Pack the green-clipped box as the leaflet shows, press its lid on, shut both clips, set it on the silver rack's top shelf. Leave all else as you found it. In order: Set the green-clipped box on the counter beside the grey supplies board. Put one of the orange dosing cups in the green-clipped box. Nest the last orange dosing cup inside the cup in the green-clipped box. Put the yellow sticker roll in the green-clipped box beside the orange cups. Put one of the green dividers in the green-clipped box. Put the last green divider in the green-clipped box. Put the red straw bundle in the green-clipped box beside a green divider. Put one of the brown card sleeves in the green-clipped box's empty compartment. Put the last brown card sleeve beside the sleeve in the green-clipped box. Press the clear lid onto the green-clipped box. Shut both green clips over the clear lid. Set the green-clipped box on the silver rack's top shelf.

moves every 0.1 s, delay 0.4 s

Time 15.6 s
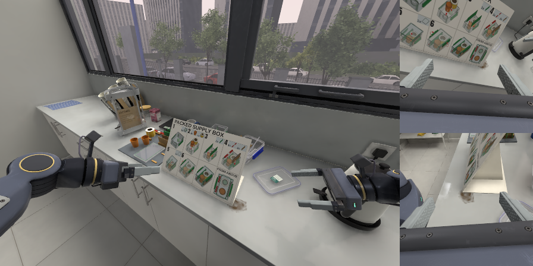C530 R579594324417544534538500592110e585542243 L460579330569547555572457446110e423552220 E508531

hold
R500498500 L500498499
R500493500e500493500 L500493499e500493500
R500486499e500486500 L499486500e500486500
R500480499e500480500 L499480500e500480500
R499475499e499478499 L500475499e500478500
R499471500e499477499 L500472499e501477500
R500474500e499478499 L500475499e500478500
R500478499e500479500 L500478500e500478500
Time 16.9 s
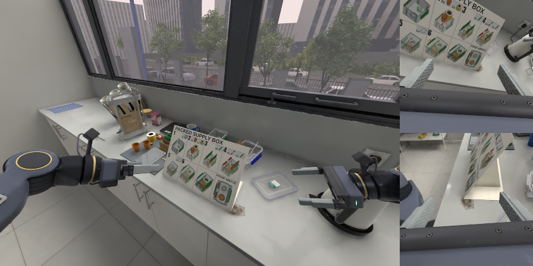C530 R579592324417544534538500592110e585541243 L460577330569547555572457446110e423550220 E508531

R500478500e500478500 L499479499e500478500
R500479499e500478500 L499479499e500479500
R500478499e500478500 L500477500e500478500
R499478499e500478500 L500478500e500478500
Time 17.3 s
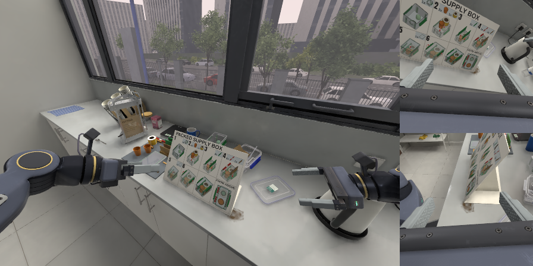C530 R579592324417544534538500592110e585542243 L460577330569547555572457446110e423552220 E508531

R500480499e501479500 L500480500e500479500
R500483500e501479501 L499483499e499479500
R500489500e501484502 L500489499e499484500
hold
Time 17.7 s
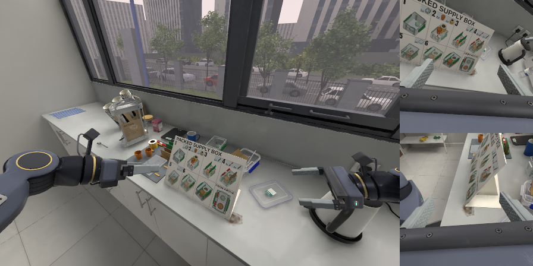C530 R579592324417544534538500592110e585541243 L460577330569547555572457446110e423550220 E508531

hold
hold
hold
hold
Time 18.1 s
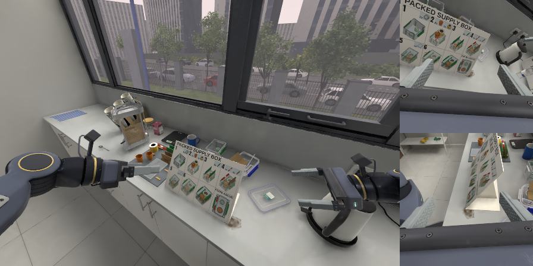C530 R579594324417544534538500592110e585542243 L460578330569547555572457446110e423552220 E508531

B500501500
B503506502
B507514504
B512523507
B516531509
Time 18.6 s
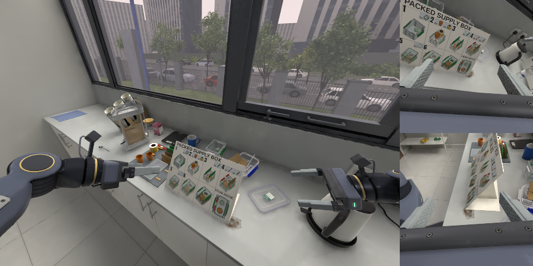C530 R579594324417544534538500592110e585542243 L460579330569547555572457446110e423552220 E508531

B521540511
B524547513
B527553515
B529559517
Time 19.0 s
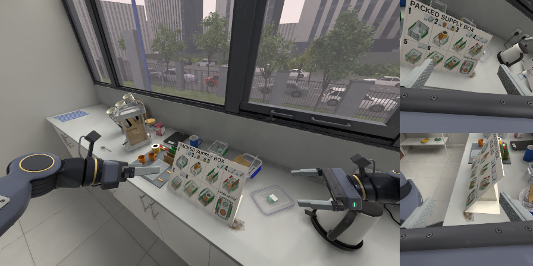C530 R578594324417544534538500592110e584542244 L460579330569547555572458446110e422552220 E508531

B531562518
L498500500 B532564518
B533565519
B533565518
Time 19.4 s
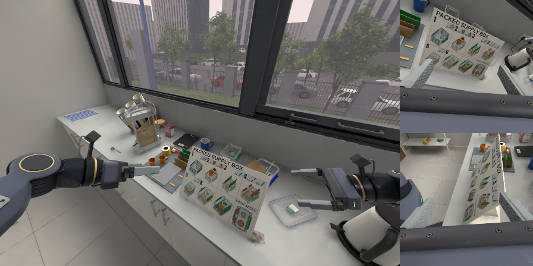C530 R578594324417544534538500592110e581542246 L460579330569547555572457446110e420552222 E508531

B531562518
B530560517
B528557517
B526550514
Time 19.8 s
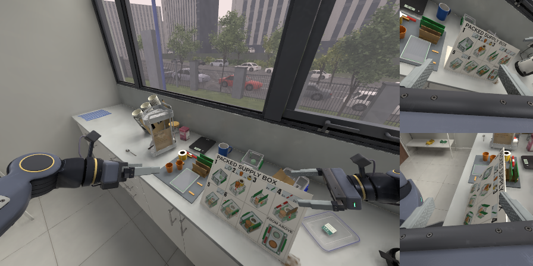C530 R579594324417544534538500592110e585542243 L460579330569547555572457446110e423552220 E508531

B523544513
B519536510
B514528508
B510519505
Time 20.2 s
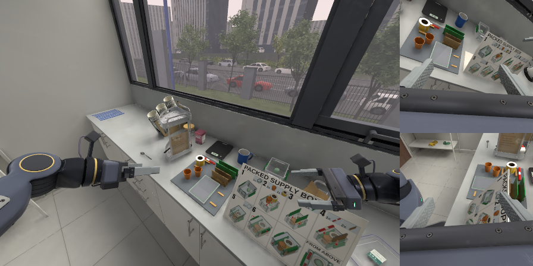C531 R579594324417544534538500592110e586542243 L460579330569547555572457446110e424552219 E508531

B505510503
R502500498 B503505502
B506507503
B513514505
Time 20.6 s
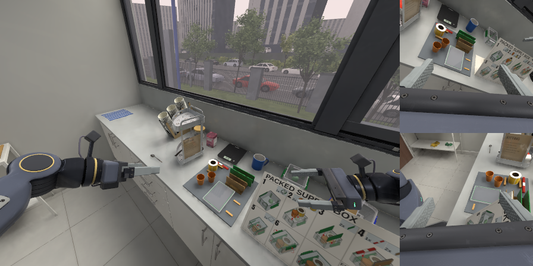C531 R579594324417544534538500592110e585542243 L460579330569547555572457446110e423552220 E508531

B521522507
B528529509
B533535511
B537540514
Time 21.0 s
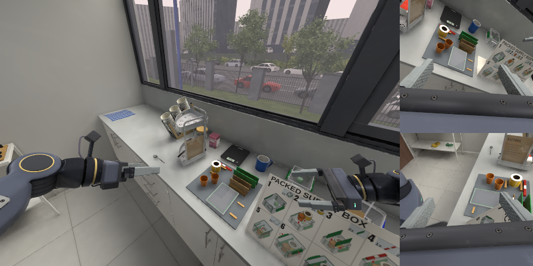C530 R579594324417544534538500592110e584542244 L460578330569547555572458446110e422552221 E508531

B542545516
B546549517
B548552517
B549553517
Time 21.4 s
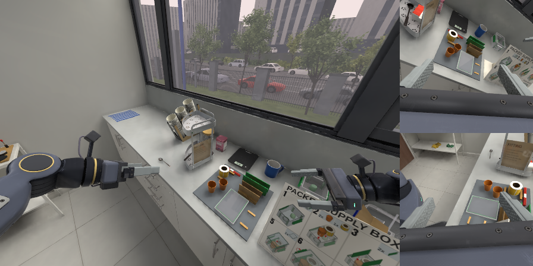C530 R578594324417544534538500592110e585542243 L460579330569547555572457446110e423552220 E508531

B550554518
B549553518
B547551517
B544547516
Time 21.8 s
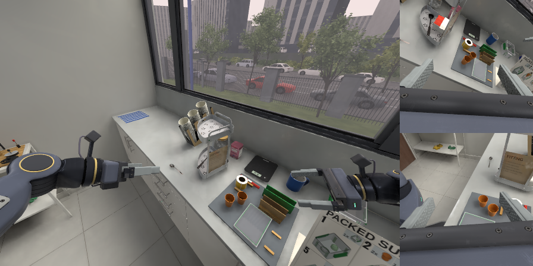C530 R579594324417544534538500592110e582542246 L460579330569547555572457446110e421552222 E508531

B540543515
B537540514
B531533511
B526527509
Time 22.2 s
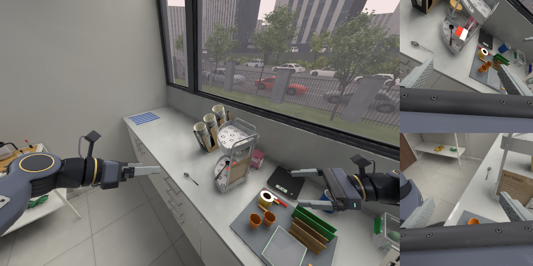C531 R579594324417544534538500592110e585542243 L460579330569547555572457446110e423552219 E508531

B519520507
B512513504
hold
hold
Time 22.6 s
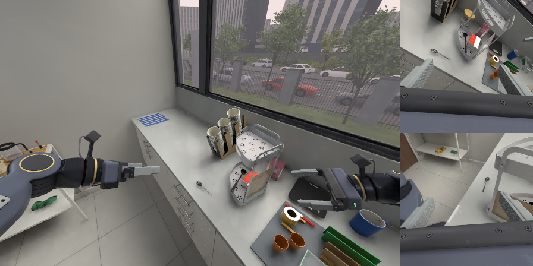C531 R579594324417545534538500592110e586542242 L460579330569547555572457446110e424552219 E508531

hold
hold
hold
hold
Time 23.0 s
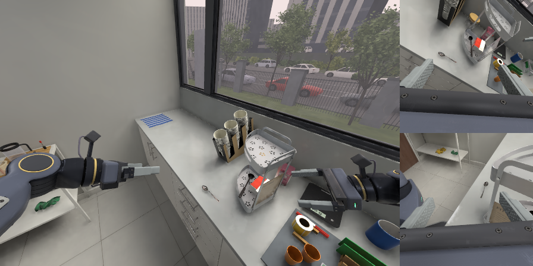C531 R579594323417545534538500592110e585542242 L460579330569547555572457446110e424552219 E508531

hold
hold
E492503
E468513
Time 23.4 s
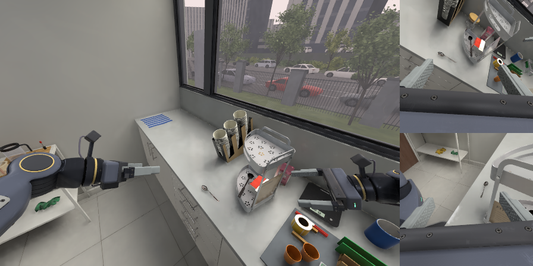C530 R579594324417544534538500592110e585542243 L460579330569547555572457446110e423552220 E508531

E434527
E400542
E378551
E374553
E388547
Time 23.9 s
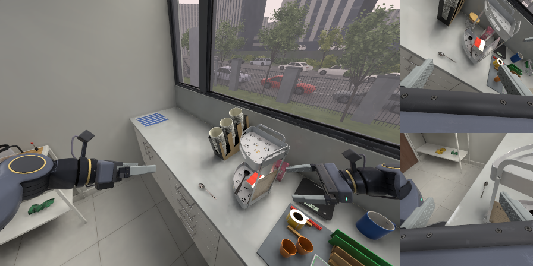C532 R573593328415544529533500595110e584542248 L454578328566547559575457450110e424551216 E504532

E419534
hold
hold
hold
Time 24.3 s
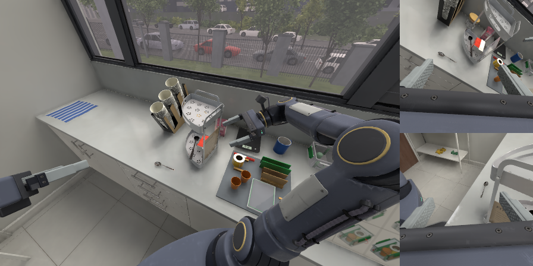C543 R519589352411544487485500599110e566538286 L414574297531547582590457491110e439547183 E477543

hold
hold
hold
hold
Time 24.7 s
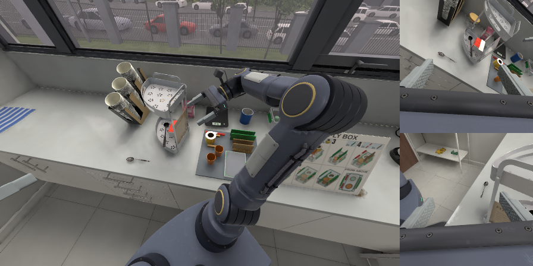C548 R493588355416544468465500594110e552536300 L402572278513547587590457510110e450545172 E465549

R508506508500502497460 L500502501499505506470
R516512518501504494500 L499505504499510513500
R524519528501506491500 L498508507498514519500
R530523534502507489500 L497509508498517523500
R534527537502507487500 L497510508498519524500
R537528537502508486500 L497510507498519524500
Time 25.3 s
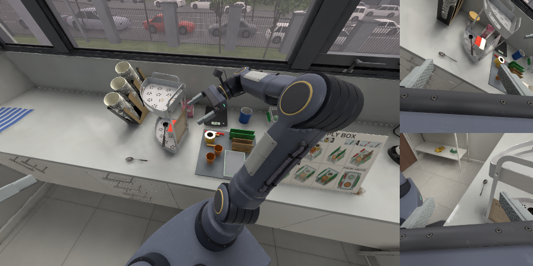C548 R494589357417547470466500594110e552536301 L401573278514549586592462506110e450545173 E465549

R539528536502508485500 L498511507498520524500
R540527533502508486500 L497510507498520524500
R543527531501507485500 L497510507499520524500
R544527529501507485500 L497510507499521523500
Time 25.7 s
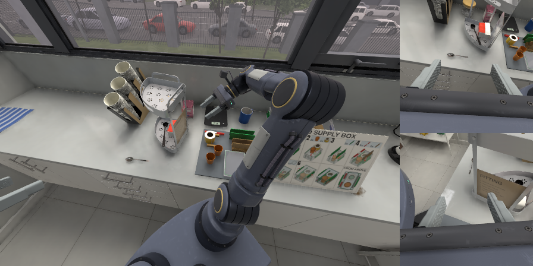C549 R507599371423560478475503597070e552539308 L400577281518556581598493483080e443543175 E465549

R545526527501507484500 L497510506499522522500
R548526526501507484500 L497511506499523522500
R549524524501507483500 L496511506500523521500
R550523522501506483500 L497511507500523520500
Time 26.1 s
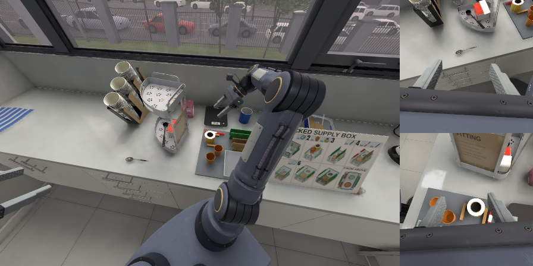C549 R524611385435575487486505599070e552543317 L399581285519564574586525456080e437541179 E465549

R552522520500506482500 L497512506500524520500
R553521518500506482500 L497511506501525519500
R555519516500505482500 L497511506501526518500
R556518515500505481500 L497511506501526518500
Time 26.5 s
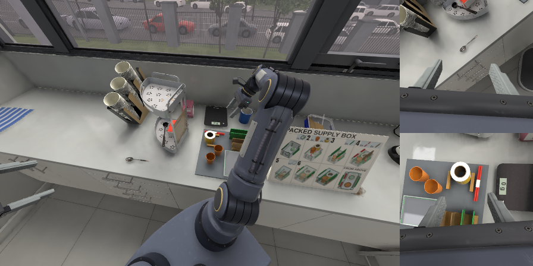C549 R543621396453588494498506600070e553548325 L397586288521572567556547432080e431539185 E465549

R556516513499504480500 L497511505501526517500
R558513512499504479500 L496511505502526517500
R560510511499504478500 L496512505503527516500
R560507510499503477500 L497512505503527515500
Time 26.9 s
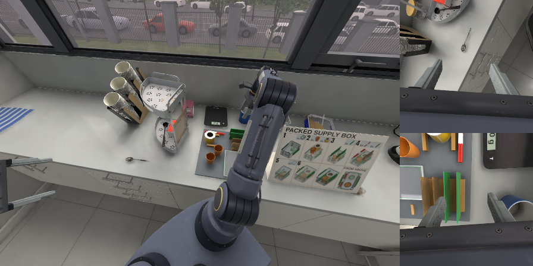C549 R566630404477597496507506600070e553555333 L396591291524577559514557419080e427537192 E465549

R562504509499502475500 L497512505503528515500
R560501509499501475500 L496511505503527514500
R560497509498501474500 L496512504503528514500
R556494509498500474500 L497512504504528513500
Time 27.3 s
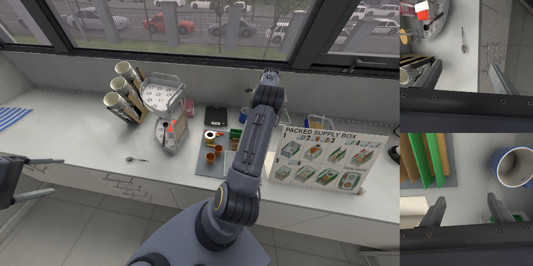C549 R590636409506600494514505599070e554563341 L395596294526582551470558424080e425536199 E465549

R547493507498500477500 L497512505504529513500
R533493505498499483500 L497512504504528511500
R517495502499499491500 L497507502503518507500
R506498500500500496500
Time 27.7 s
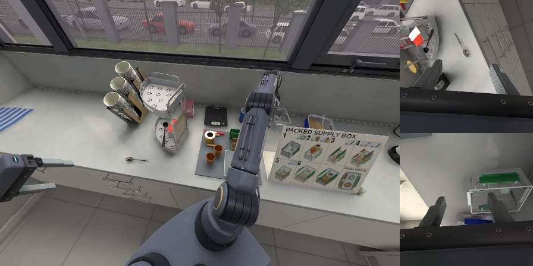C549 R615636413540591491517502598070e554574348 L393601296528585544433550445080e422535207 E465549

hold
L500500498
hold
hold
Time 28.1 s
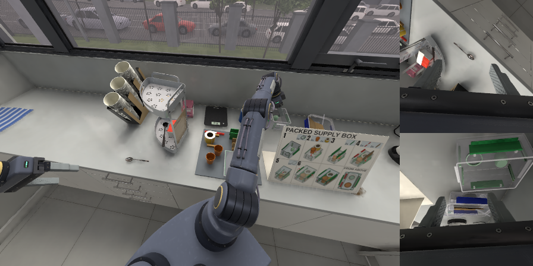C549 R626634415558581490517501599070e555583352 L392605298530587539414542472080e420535214 E465549

R499498497 L500499497
hold
R500497497 L500499497
hold
R500499498
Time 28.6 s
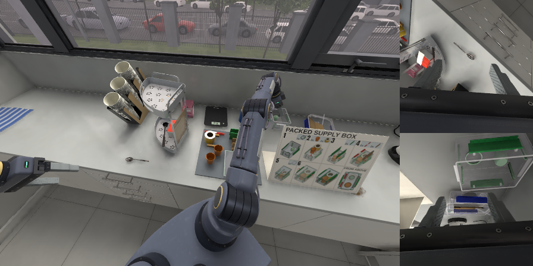C549 R627634416558581490517500599070e555583353 L392605298530587539414542472080e420535214 E465549

hold
B499501500
B496504500
B494506500
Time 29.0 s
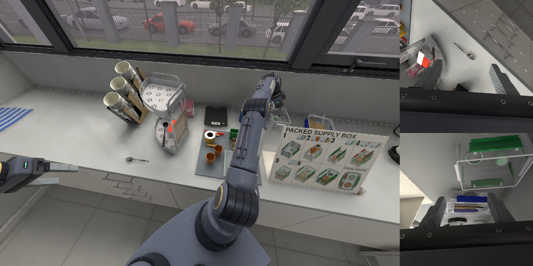C549 R627634415558581490517500599070e555582352 L392605297530587539414542472080e420535213 E465549

B495505500
hold
hold
hold
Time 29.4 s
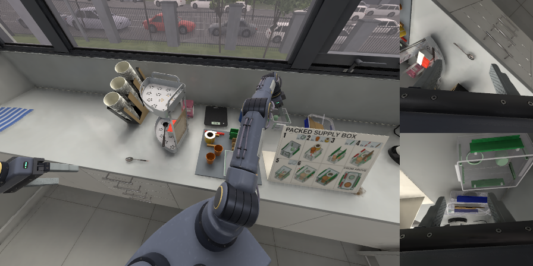C549 R626634415558581490517500599070e555582352 L392605297530587539414542472080e420535213 E465549

hold
hold
R504506496500500500460 L498505501502512504500
R508516496500500500460 L497511504504524508500
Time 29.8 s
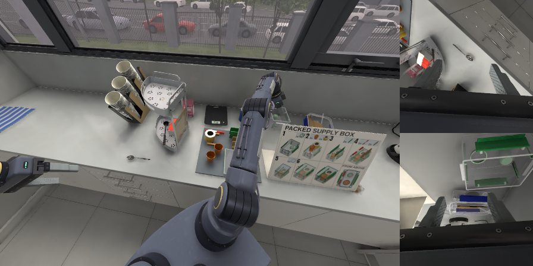C549 R626634415558581490517500599070e555582353 L392605298530587539414542472080e420535214 E465549

R513526494500500500460 L496514506505530510500
R514529494 L496513505506529510500
R512529494 L496513504507529509500
R507527496 L497512504507530508500
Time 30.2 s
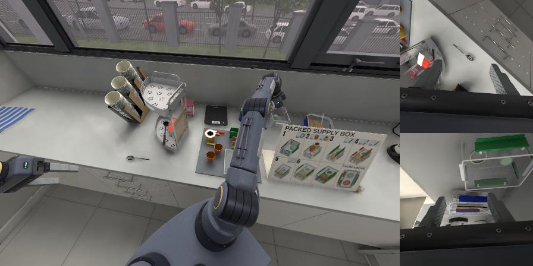C549 R627635415558581490517500599070e555582353 L392605298531587538412541477080e419535215 E465549

R502523497 L496512504507530508500
R500518498501500500463 L497512503507528507500
R500509498 L497508501505518504500
L499503499502507502500
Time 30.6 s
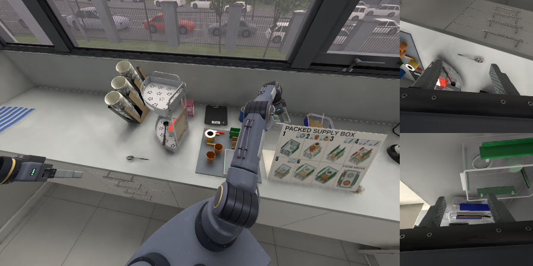C549 R632647413558581490517500599070e557587353 L391611300533589531406529519080e416536222 E465549

hold
L500499498500500500500
hold
hold
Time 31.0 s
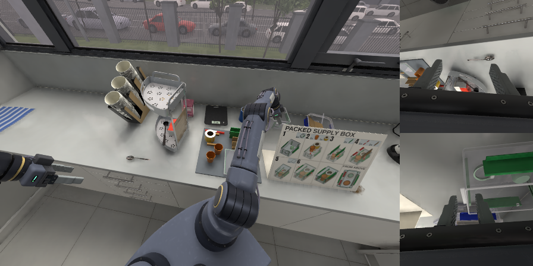C549 R633655413558581490517500599030e558589354 L389616302536589526418517554080e413537227 E465549

hold
R500499499500500500474
hold
hold
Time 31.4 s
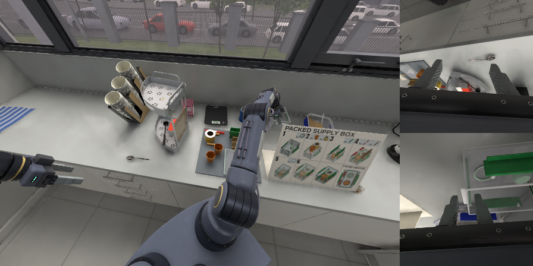C549 R633655413558581490517500599026e558589354 L389616302536590526418517555080e413537227 E465549

hold
hold
hold
hold
hold
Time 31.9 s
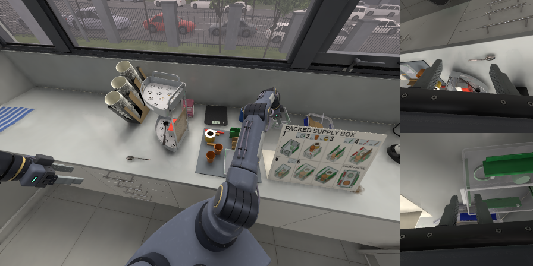C549 R633655413558581490517500599026e558589354 L389616302536590526418517554080e413537227 E465549

R500497498 L500500499500502501500
R499488498 L499505501503512503500
R498477498 L498510504506522505500
R493465495500500500500 L496513504507528506500
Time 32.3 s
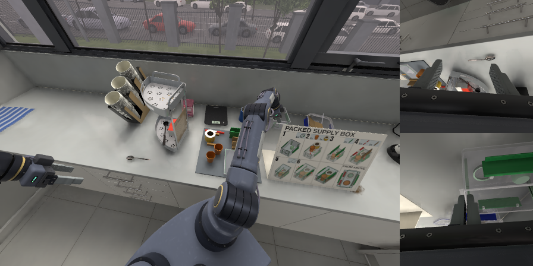C549 R633655413558581490517500599002e558589354 L389616302536590526418517554080e413537227 E465549

R488458492 L496512504507528506500
R483451489 L497510502506523504500
R480450487 L498507501505517503500
R472456484 L500503500503509502500
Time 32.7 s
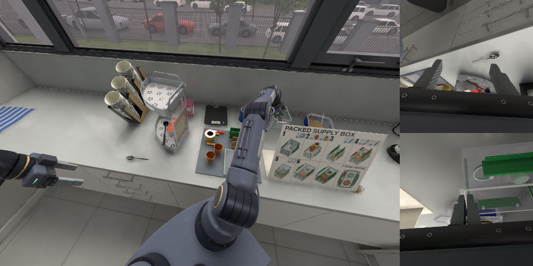C549 R633649412558581490517500599002e557587353 L389619304537590523430510571080e411538229 E465549

R463463483
R453477482
R449490482500501500500 L499500498
R446497482
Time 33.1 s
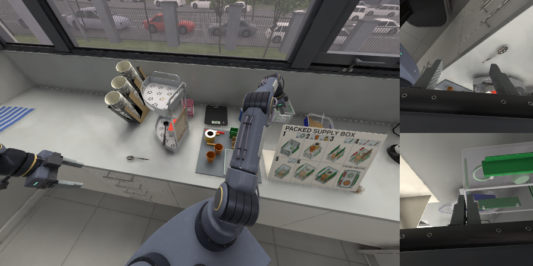C549 R626630408558581490517500599002e552573349 L388622305538591519454501589080e408541233 E465549

R447498482
R447498481
R446498480
R448498478
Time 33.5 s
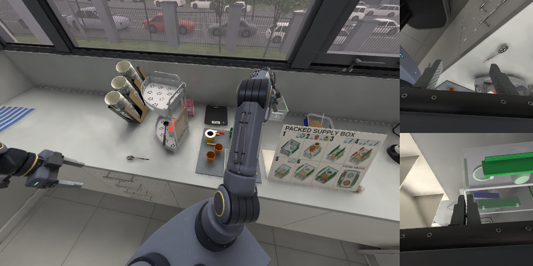C549 R606623401558581490517500599002e541557340 L388623305537591519455500589080e408541234 E465549

R448499474
R452499470500501500500e497484475
R453499466
R459500463
